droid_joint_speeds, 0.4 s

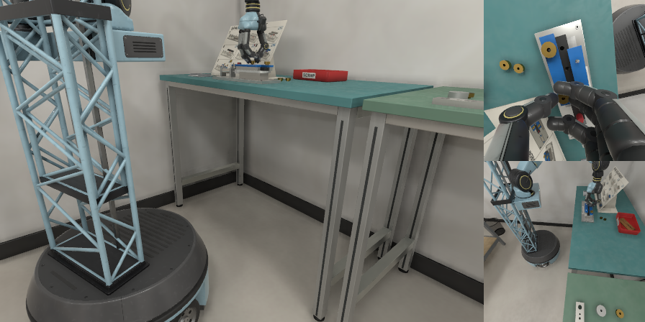R joints -35 54 -75 114 60 64 149, 619 -181 948, 0 -1 -100, -81 59 -1, 17, tips 0 -23 175, 30 -9 161, 0 18 179, -30 -18 150. Torso joints 480. Base. Camera -510 -825 951, 80 49 -35, 53 -85 1

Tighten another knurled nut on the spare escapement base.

[0.00, 0.00, 0.00, 0.00, 0.00, 0.00, 0.00, 0.72, 0.000, -0.056, 0.005, 0.000, 0.000, 0.000, 0.000, 0.071, 0.013, 0.000, 0.000, 0.000, 0.000, 0.000, 0.000, 0.000]
